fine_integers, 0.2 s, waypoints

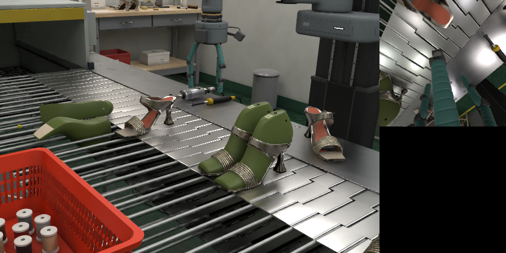R 544 -74 142, -1 1 -100, -14 -99 -1, 103. Camera 1423 945 485, -58 -74 -34, -79 61 3
54445,-7425,14220,-31232,2258,120,10312

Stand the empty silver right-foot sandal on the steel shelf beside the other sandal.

58312,-11384,14145,-31101,4369,-27,10311
